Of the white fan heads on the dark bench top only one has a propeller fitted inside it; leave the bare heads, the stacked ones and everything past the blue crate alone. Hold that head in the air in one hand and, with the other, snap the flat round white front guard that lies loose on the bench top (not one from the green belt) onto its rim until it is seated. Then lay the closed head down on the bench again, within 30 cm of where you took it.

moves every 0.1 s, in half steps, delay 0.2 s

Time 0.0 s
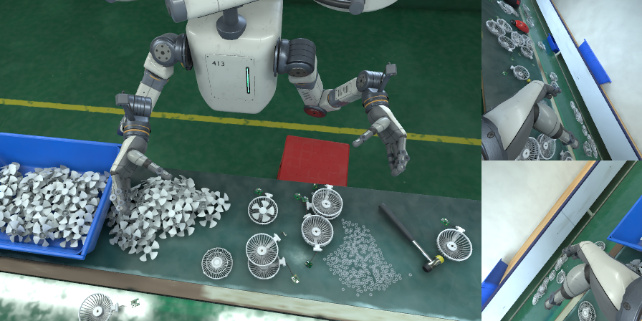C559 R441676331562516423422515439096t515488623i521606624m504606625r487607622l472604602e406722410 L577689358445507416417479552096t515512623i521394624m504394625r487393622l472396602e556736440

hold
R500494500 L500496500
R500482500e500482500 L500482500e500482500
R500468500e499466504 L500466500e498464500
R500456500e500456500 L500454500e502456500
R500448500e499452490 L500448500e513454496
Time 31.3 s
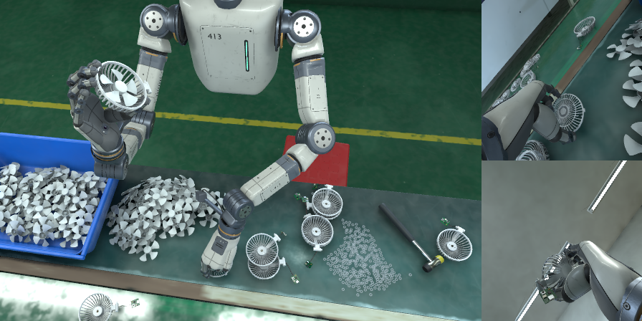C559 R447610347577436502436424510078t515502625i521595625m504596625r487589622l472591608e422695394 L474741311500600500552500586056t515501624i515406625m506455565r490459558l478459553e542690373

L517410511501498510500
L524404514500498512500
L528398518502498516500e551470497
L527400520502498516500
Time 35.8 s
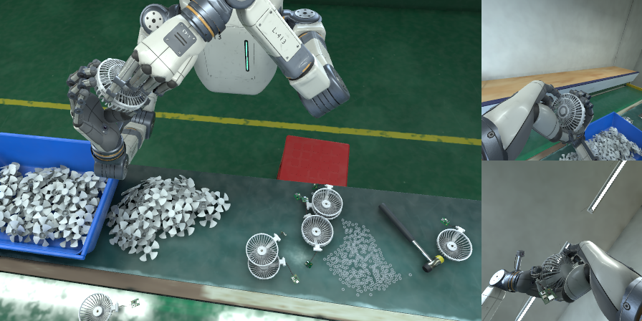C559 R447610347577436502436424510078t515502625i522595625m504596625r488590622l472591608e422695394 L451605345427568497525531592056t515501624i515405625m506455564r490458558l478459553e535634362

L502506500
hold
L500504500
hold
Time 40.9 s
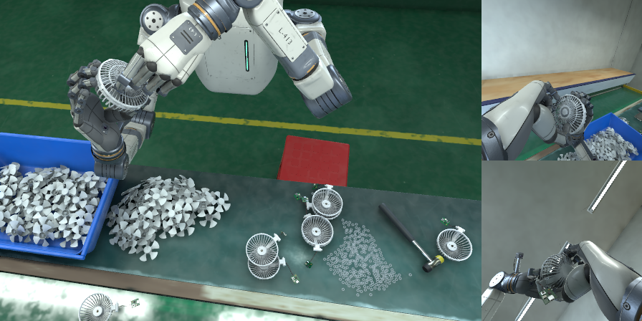C559 R448610347577436502436424510078t515502625i521595625m504595625r487589622l472591608e422695394 L453604346425566499526531592037t515489613i515418613m506456575r490460566l479460559e537635362

R506494499 L494506501
R506494501e494496499 L492506501
R508492501e490494499 L492508501
R510492501e492492497 L490512501
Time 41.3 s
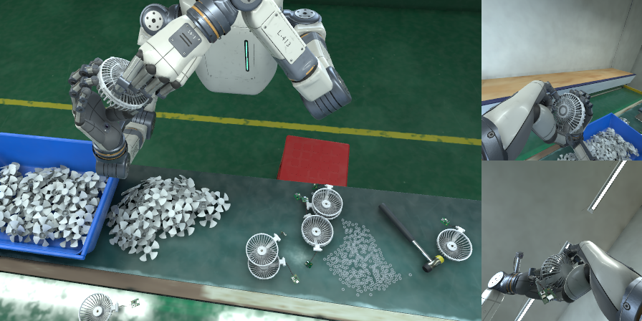C559 R448609347576435501436424510078t515502625i521595625m504595625r487589622l472591608e422695394 L453604345425566498525531592037t515489612i515417613m506456575r490460566l479460559e536635362

R514490502 L488514502
R516490502 L486516502i500501501
R518488503 L484518502
R518486503t505557486i499468498m500483499r500493500 L481520503
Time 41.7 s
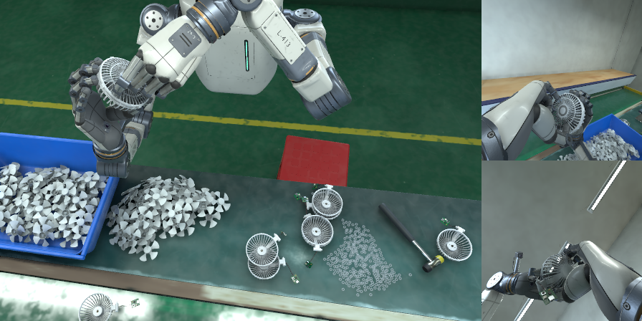C559 R449609347576435501435424510078t514502624i521595625m504595625r487589622l472591608e420694394 L453604345424565498524532592037t514489612i515417612m506456575r490460566l479460559e536635362

L481520503i501502502
hold
hold
Li501503502
hold
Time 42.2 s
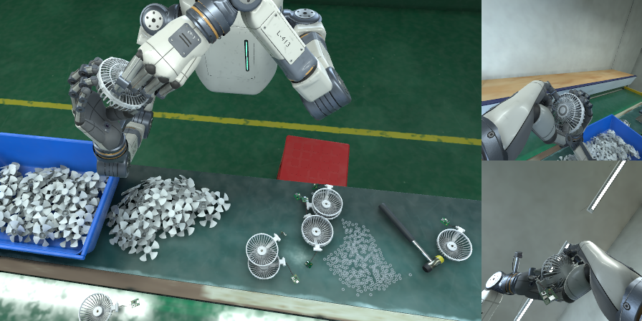C559 R449608347576435501435424510078t515502625i521595625m503595625r486589622l472591608e420694394 L452604345424565497524532592037t515488612i515417613m506456575r490460566l479460559e536635362

hold
R520488503 L481522503i501504502
R522486503
hold
R519486505
R518490505 L481520505t500501502i500504502
R516492504 L483518504
R512494504 L487516504i500504502
R510494503 L489514504t501500502
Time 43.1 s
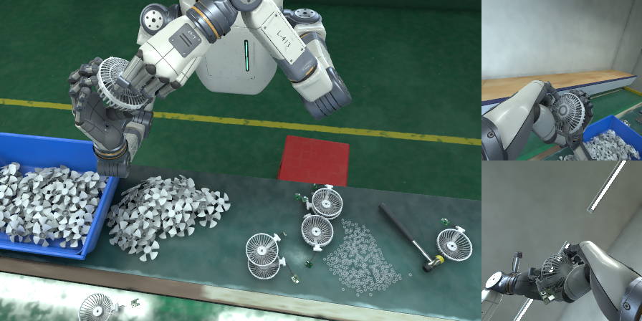C559 R449608347576435501435424510078t515502625i521595625m503595625r486589622l472591608e421694394 L453604345424565497524531592037t515489612i515417614m506456575r490460566l479460559e536635362

R508494501 L491510505
R506496501 L493508503
R502498500 L497506504t500499500i501503500
R500500500 L500504502
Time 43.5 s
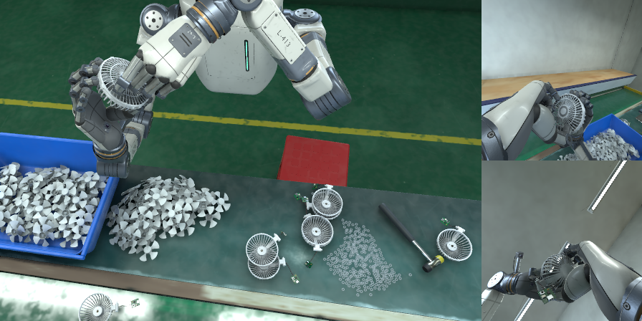C559 R449609347576435501436424510078t516502625i521595625m503595625r486589622l472591608e420694394 L453604345425566498525531592037t515490613i515418615m506456575r490460566l479460559e536635362

R496504499 L504498503
R492506499r501495500 L506494501t500502503i501498507
R492504501 L506494501t500510510i500483512
Lt500520510i500480509
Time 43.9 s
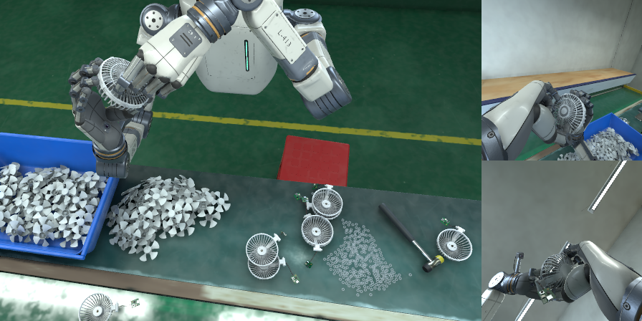C559 R448610347577436501436424510078t516502625i521595625m503595625r486588622l472591608e420694394 L453604346425566499526531592035t515489613i516421615m506456575r490460566l479460559e537635362

R500500500 Lt501518506i500485502
Lt502512501i500493498
Rt502556486 Lt500505499
Lt499502500
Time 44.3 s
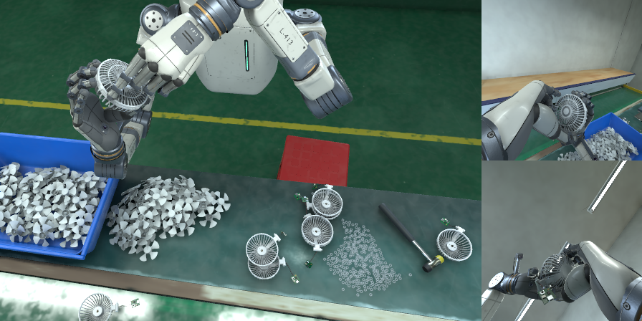C559 R447610347577436502436424510078t516502625i521595625m503595625r486589622l472591608e419694395 L454604346425566499526530592063t516508624i515403626m506456575r490460566l479460559e537635362

hold
hold
hold
hold
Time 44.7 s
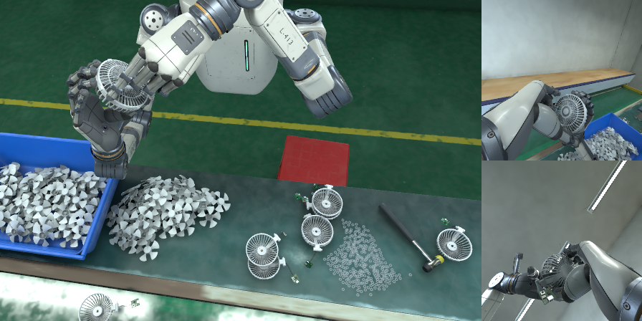C559 R447610347577436502436424510078t516502625i521595625m503595625r486589622l472591608e419694395 L454603346425566499526530592068t515511623i515399625m506456575r490460566l479460559e537635362

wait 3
L496502499
L492506499
L490508501
Rt501556486i499468498m501483499r502494500 L490508501498498500500
L490508501
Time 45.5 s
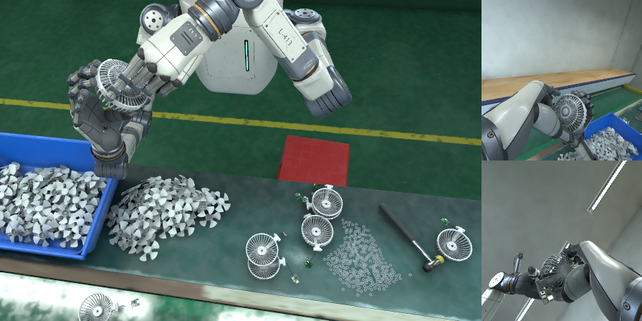C559 R447610347577436502436424510078t516502625i521595625m503595625r486589622l472591608e419694395 L453604346425566499526530592068t515511624i515399625m506456575r490460566l479460559e536635362

L490508501
L494506501500500502500
hold
hold
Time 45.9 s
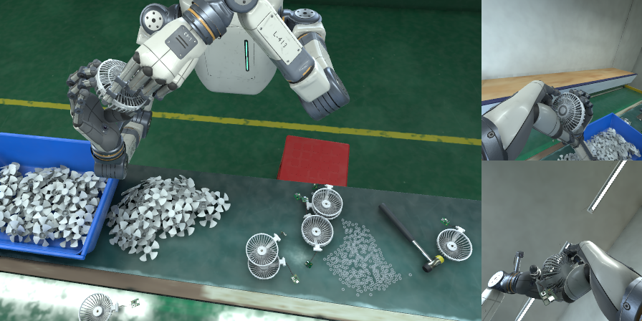C559 R447610347577436502436424510078t514502624i522595625m504595625r487589622l472591608e419694395 L451606346425566498525531592068t515511624i515399625m506456575r490460566l479460559e535636362

Lt500493501i500504500
Li500504500
Lt500493501i500499500
Lt500495500i500496499
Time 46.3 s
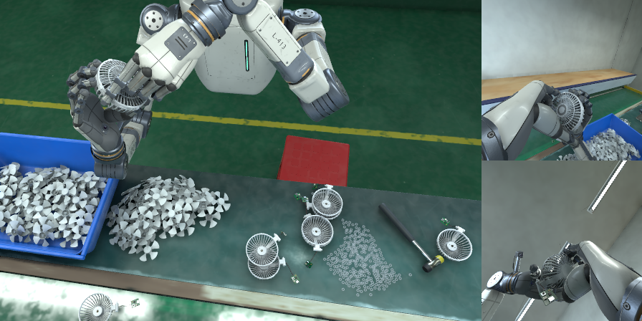C559 R447610347577436502436424510078t514502624i522595625m504595625r487589622l472591608e419694395 L451606346425566497524532592061t515505625i515402626m506456575r490460566l479460559e536636362

Rt504556486r501493500
R500500500 Lt500497499
Lt500496500
Lt500495499
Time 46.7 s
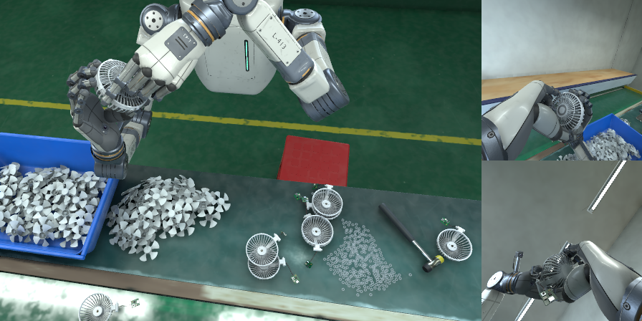C559 R447610347577436502436424510078t514502624i522595625m504595625r487589622l472591608e419694395 L451606346425566497525532592058t515500624i515398625m506456575r490460566l479460559e536636362

Lt500496501i500503501m500500499r500500499
Lt500492501i500508502m500500497r500500498l500500499
Lt500487501i500513503r500500497l500500497
Lt500485501i500514503m500500497r500500497
Lt500484500m500500497r500500497
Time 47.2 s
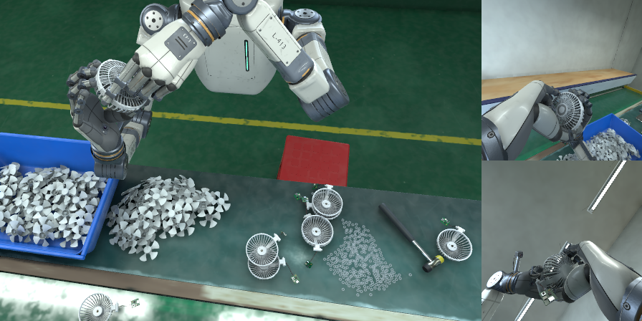C559 R447610347577436502436424510078t514502624i522595625m504595625r487589622l472591608e419694395 L451606346425566497525532592055t515499625i515402626m506456572r490460564l479460558e536636362

Lm500500497r500500497l501499498
Rt505556486 Lm500500497r500500497l501499498
Lm500500497r500500497l500499498
hold
Lm500500497r500499497l500500498
L502498500
L504494501i500511502m500500497l500499498
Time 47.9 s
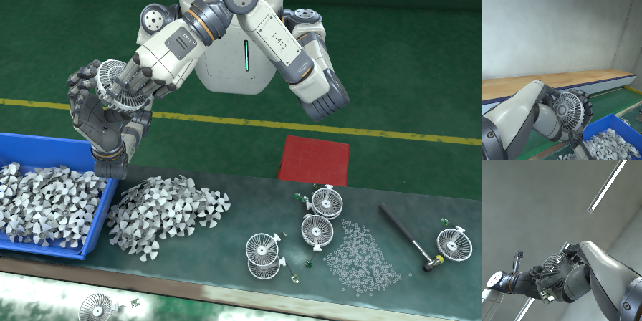C559 R447610347577436502436424510078t515502625i522595625m504595625r487589622l472591608e419694395 L451606346425566497524532592054t515499624i515402626m506456566r491459558l479459553e536636362

hold
Lm500499498r499499499l500499498
hold
hold
Lr500499499
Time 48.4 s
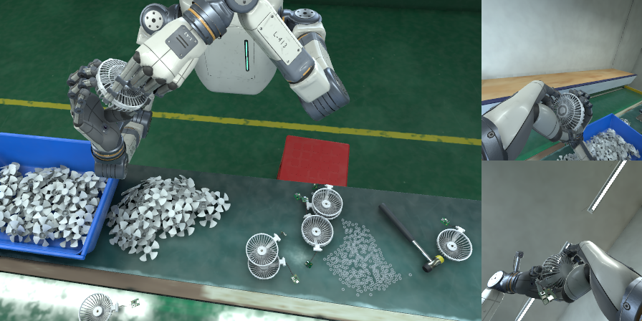C559 R447610347577436502436424510078t515502625i522595625m504595625r487589622l472591608e420694395 L451605346425566497524532592055t515499624i515403626m506455563r490458557l478458551e536636362

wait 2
Rt502530498i499484501m500491500r500496500
Rt499500500i500499500m500499500r500499500
Rt500498500i500502500m500502500r500502500l500501500
Rt500496500i500504500m500504500r500505500l500502499
Rt500489499i500507500m500511500r501510500l500511495
Rt500486497i499510498r501513500l500513494
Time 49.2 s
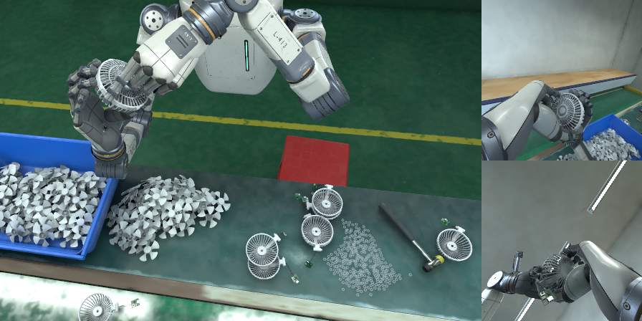C559 R447610347577436502436424510083t515499624i522597625m504597625r487590622l472592608e419694395 L451605346425566497524532592055t515499624i515403626m506455563r490458556l478458551e536636362

Rt500490498i499506499m500506500r501511500
Rt500497499r500508500
hold
hold
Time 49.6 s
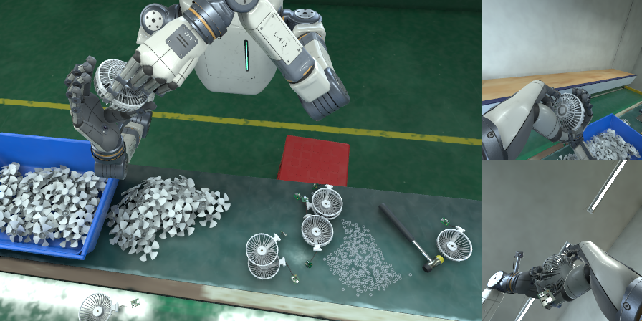C559 R447610347577436502436424510096t515486622i521606624m503607625r488604622l472604602e419694395 L451605346425566497524532592055t515499624i515403626m506455563r490458556l478458551e536636362

hold
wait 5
R484512500 L523488497500498498500
R470526500 L547482495501496496500
R462534498 L563502485504492488500
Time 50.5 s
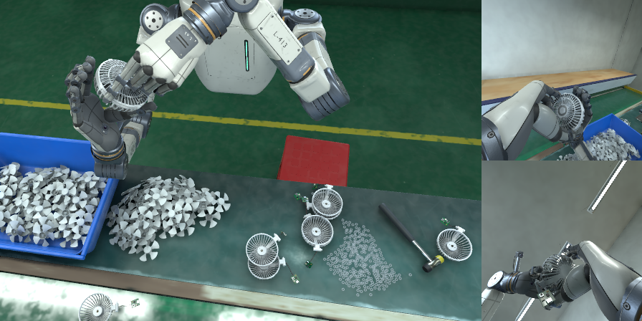C559 R445612347577436502436424510096t515487623i521606624m503606625r487607622l472605602e419695395 L454604345425567497524531592055t515499624i515403626m506455563r490458556l478458551e537635362

R462534498 L569532474507488479500
R464530499 L570556466508484473500
R472524498 L566570465508484473500
R486514500 L561578471508486475500
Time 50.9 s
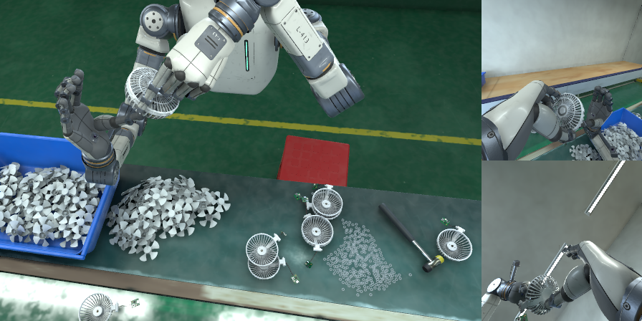C559 R437619347577436502436424510096t515487623i521606624m504606625r487607622l472605602e415696398 L470612340437577494519523595055t515499624i515403626m506455563r490458556l478458551e545635363

R496504499 L556586478508486475500
L548592491507488479500
L540594500505490482500e545544509
L540598504504490484500e545546513
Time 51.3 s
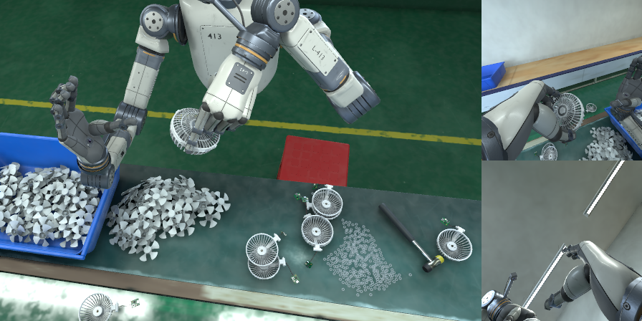C559 R436620347577436502436424510096t515487623i521606624m504606625r487607622l472605602e415696399 L480629336450586493514516598055t515499624i515403626m506455563r490458556l478458551e554643364

L540598506506490485500e544544515
R500500500 L538600506506492485500t502484501i500509502r500499500
L538596506504492484500
L538598506504492484500
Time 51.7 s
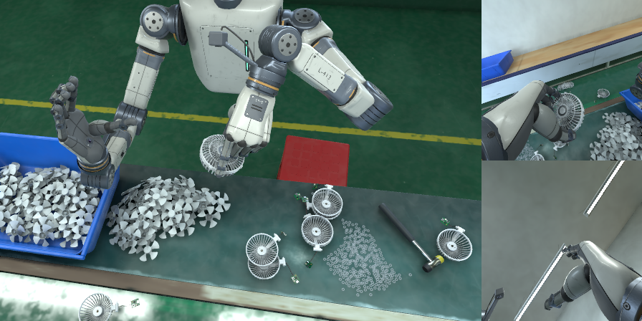C559 R436620347577436502436424510096t515487623i521606624m503606625r487607622l472605602e415696399 L490654337462592493508511599055t515499624i515403626m506455563r490457556l478458551e564653367

L535598507506492485500
L530598513507490483500
L526598518505490482500
L521600525505488481500
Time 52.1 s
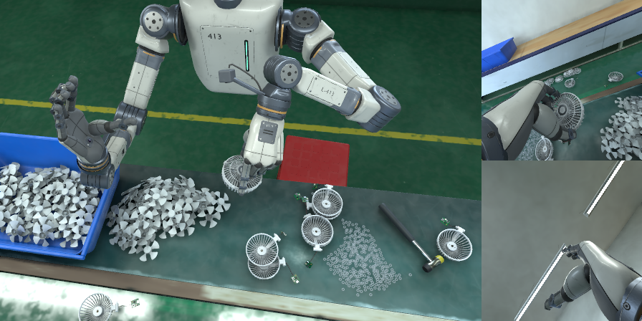C559 R436620347577436502436424510096t515487623i521606624m503606625r487607622l472605602e415696399 L498675340474596494501506600054t516498625i515402626m506455563r490457556l478458551e571662373

L516600531507488481500
L511600532507488481500
L509600534507488481500e489534504
L509598534507490481500t500485500i501511502e487532504
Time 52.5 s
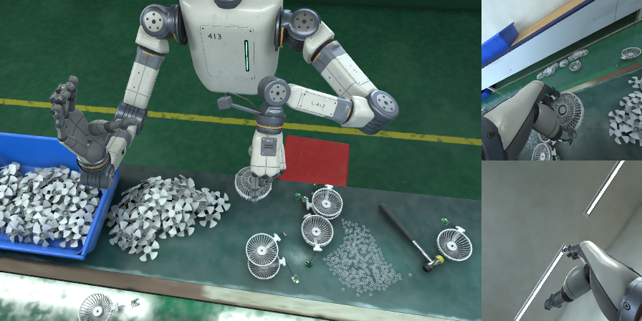C559 R436620347577436502436424510096t515487623i521606624m503606625r487607622l472605602e415696399 L502698346488599497493502600054t516498625i515402626m506455563r490457556l478458551e572671376

L509596532505490482500
L510592528504492488500
L510586526503496492500
L511580522503498496500
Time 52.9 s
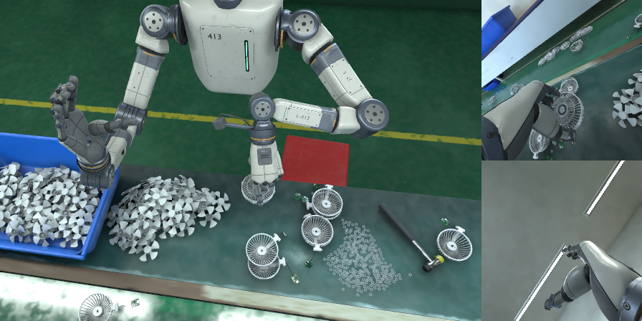C559 R436620347577436502436424510096t515487623i521606624m503606625r487607622l472605602e415696399 L504716352498600499487500599054t516497625i515401626m506455563r490457556l478458551e570679378

L510576518
L505570507
L498560498e499514510
L492550487
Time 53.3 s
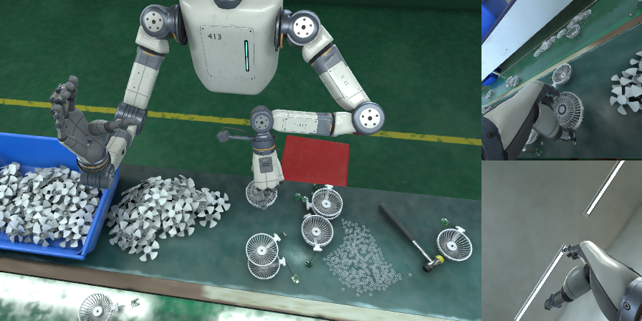C559 R436620347577436502436424510096t515487623i521606624m503606625r487607622l472605602e415696399 L506734355500600500486500599054t515497625i515401626m506455563r490457556l478458551e572685383

L487538476
L486530474
L485524476
L492514485
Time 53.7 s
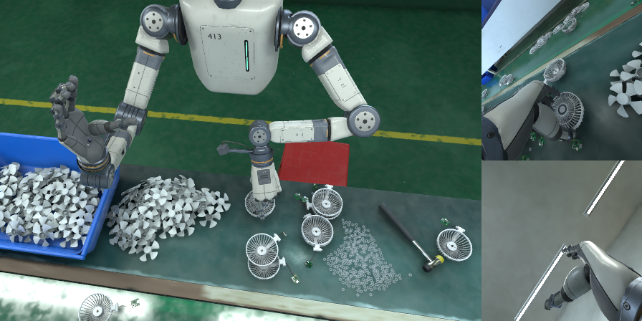C559 R436620347577436502436424510096t515487623i521606624m503606625r487607622l472605602e415696399 L504743351500600501487499599054t515497625i516401626m506455563r490457556l478458551e569688383

hold
hold
Lt500487500i500513502
hold
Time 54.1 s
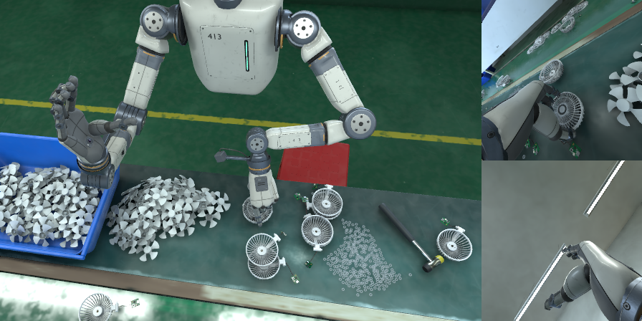C559 R436620347577436502436424510096t515487623i521606624m503606625r487607622l472605602e415696399 L503744349500600500487500599054t515497625i516401626m506455563r490457556l478458551e568688383

L500502500
L500506500
L500510500
L500510500
L500498500
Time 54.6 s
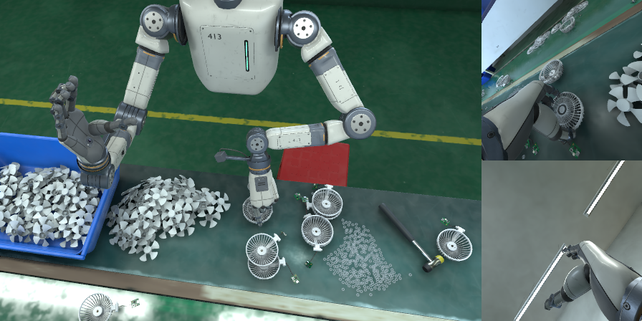C559 R436620347577436502436424510096t515487623i521606624m503606625r487607622l472605602e415696399 L503744349500600500487500599054t515497625i515401626m506455563r490457556l478458551e568689383

hold
hold
hold
hold
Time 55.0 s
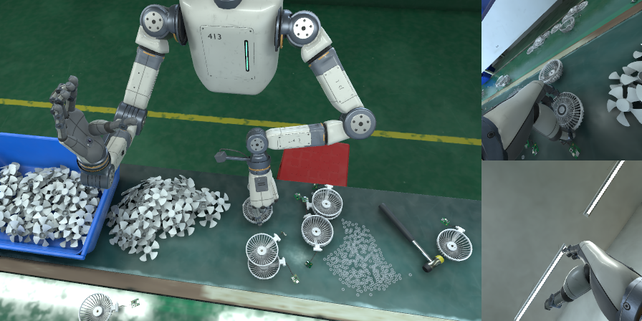C559 R436620347577436502436424510096t515487623i521606624m503606625r487607622l472605602e415696399 L503744349500600500487500599054t514497625i515401626m506455563r490457556l478458551e568689383

hold
Lt501492501i500508502
Lt500499500i500501500
Lt500502500i500499500
Lt500504500i500497499
Lt500510500i500495499m500500502r500501501l500501501
Lt500513498i500495498m500501506r500500503
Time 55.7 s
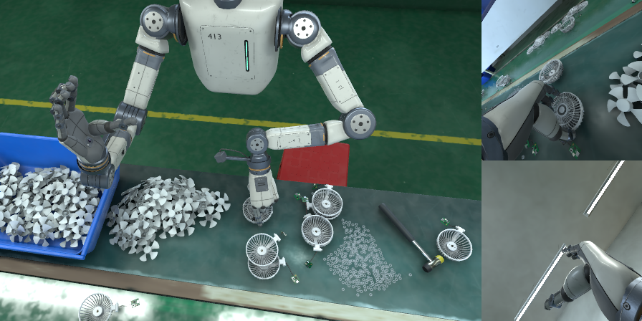C559 R436620347577436502436424510096t515487623i521606624m503606625r487607622l472605602e415696399 L503744349500600500487500599058t514499625i515399625m506455563r490457556l478458551e568689383

Lr500501504l500501504
Lt501505499i500498499m500500506r500501503l500501503
Lm500500506r500502506l501502506
Ll501501504
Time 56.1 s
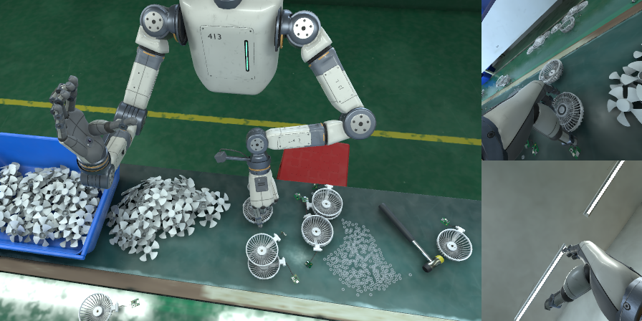C559 R436620347577436502436424510096t515487623i521606624m503606625r487607622l472605602e415696399 L503744349500600500487500599072t514512623i515394623m506456569r490458560l478460554e568689383

Lr500501505l501501504
hold
Lm500500501l500500502
hold
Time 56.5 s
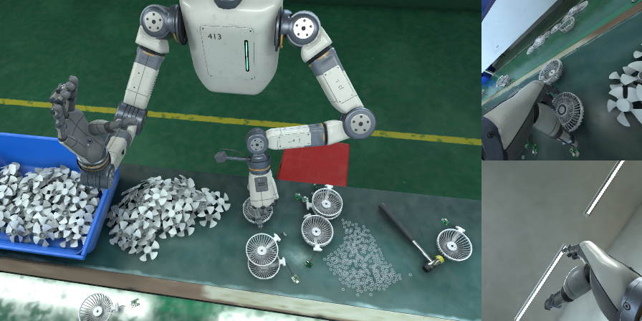C559 R436620347577436502436424510096t515487623i521606624m503606625r487607622l472605602e415696399 L503744349500600500487500599072t515512623i515395623m506456574r490460565l479461558e568689383

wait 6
L500496500
L500474500
L500446500
L500424498
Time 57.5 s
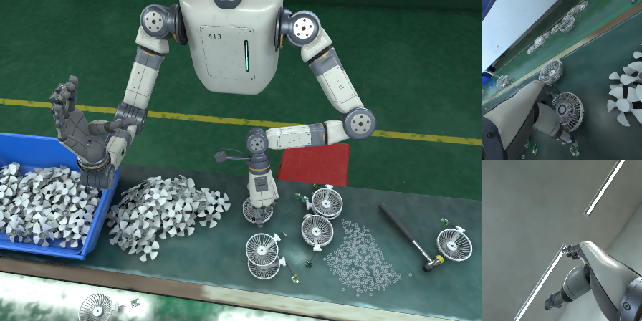C559 R436620347577436502436424510096t515487623i521606624m503606625r487607622l472605602e415696399 L503742349500600500487500599072t515512623i515395623m506456574r490460566l479461560e568688383

L501412496
L499408492e496464473
L499410490e492460471
L497426491
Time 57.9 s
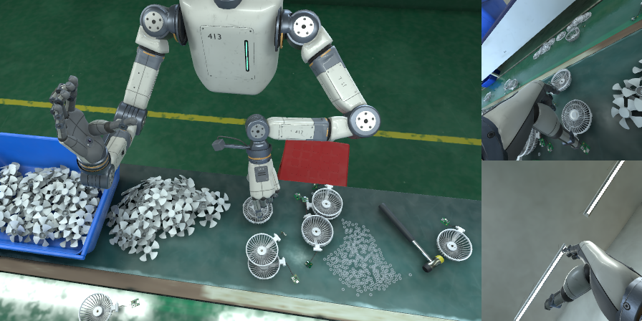C559 R436620347577436502436424510096t515487623i521606624m503606625r487607622l472605602e415696399 L503724348500600500486500599072t515512623i515395623m506456574r490460566l479461560e568682379

L497448493
L499474496
L500492498
hold
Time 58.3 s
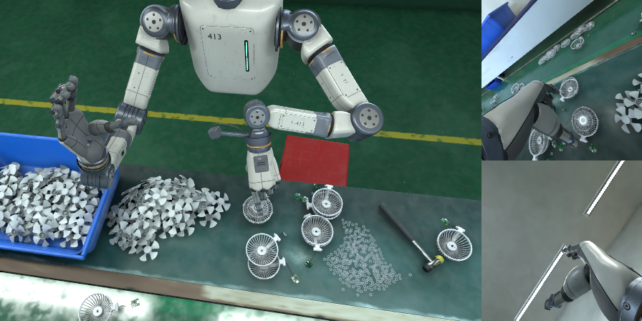C559 R436620347577436502436424510096t515487623i521606624m503606625r487607622l472605602e415696399 L503712347500600500486499599072t515512623i515395623m506456574r490460566l479461560e566677375

hold
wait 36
L500526502
L501554506
L503576509
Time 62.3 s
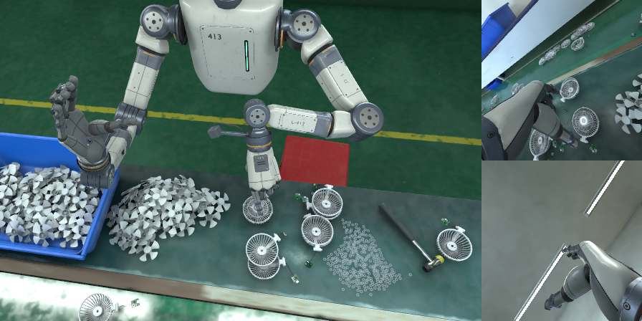C559 R436620347577436502436424510096t515487623i521606624m503606625r487607622l472605602e415696399 L503714347500600501486499599072t515512623i515395623m506456574r490460566l479461560e567678375

L503586509
L501586508
L501578506e502522516
L499560504
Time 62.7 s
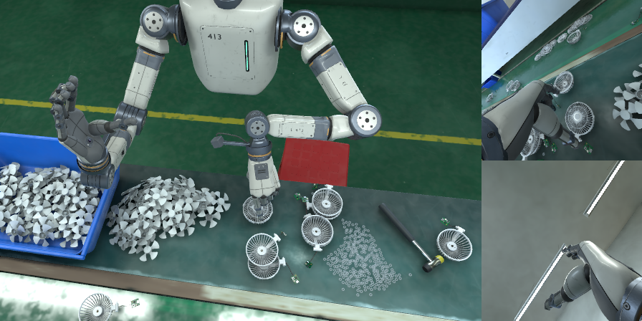C559 R436620347577436502436424510096t515487623i521606624m503606625r487607622l472605602e415696399 L503729349500600501486499599072t515512623i515395623m506456574r490460566l479461560e568685381

L500544500
L498532500
L500524500
L500512500
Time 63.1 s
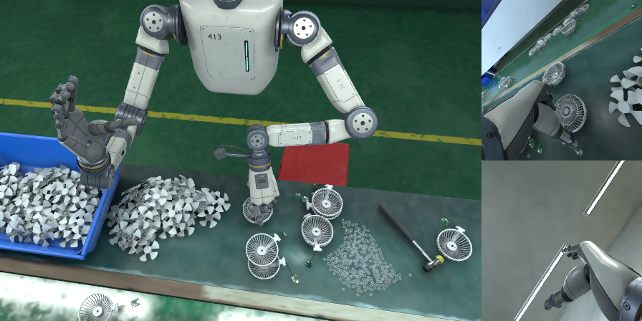C559 R436620347577436502436424510096t515487623i521606624m503606625r487607622l472605602e415696399 L503742349500600500487500599072t515512623i515395623m506456574r490460566l479461560e568688383

hold
hold
hold
hold
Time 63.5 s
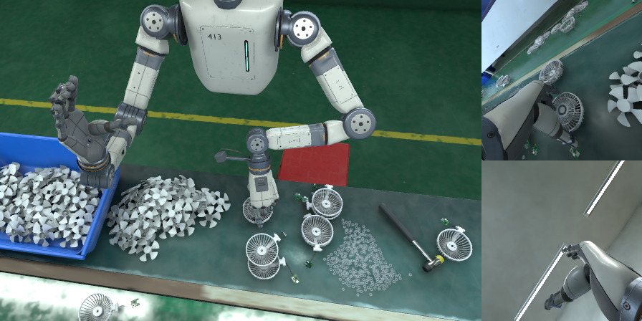C559 R436620347577436502436424510096t515487623i521606624m503606625r487607622l472605602e415696399 L503744349500600500487500599072t515512623i515395623m506456574r490460566l479461560e568689383

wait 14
L502502498
L503502494t500496501i500510502
Li500512502
hold
Lt500493500i500506500
Li500499500
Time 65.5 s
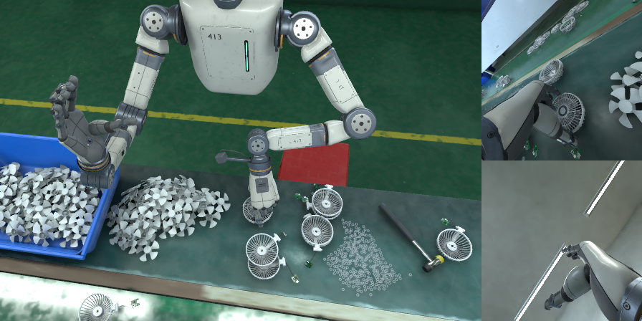C559 R436620347577436502436424510096t515487623i521606624m503606625r487607622l472605602e415696399 L503744349500600500487500599063t516508624i515405625m506456574r490460566l479461560e568689383

hold
Lt500498501i500505501
Lt499494502i500511501m500500498r500500498l500500498
Li500511501m500500497r500500497l501500497
